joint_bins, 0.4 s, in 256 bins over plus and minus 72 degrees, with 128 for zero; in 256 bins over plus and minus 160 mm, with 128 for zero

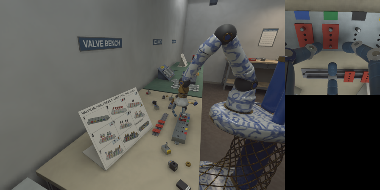R joints -20 35 -31 129 42 26 -86, 408 -44 65, 0 0 -100, 75 66 1, 41, tips 0 -28 146, 24 14 146, -25 14 147. Torso joints 594. Base. Camera 632 798 565, 5 -92 -38, -100 -6 1

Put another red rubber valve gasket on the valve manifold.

126 145 122 94 124 150 143 73 128 128 128 128 128 128 128 128 128 128 128 128 128
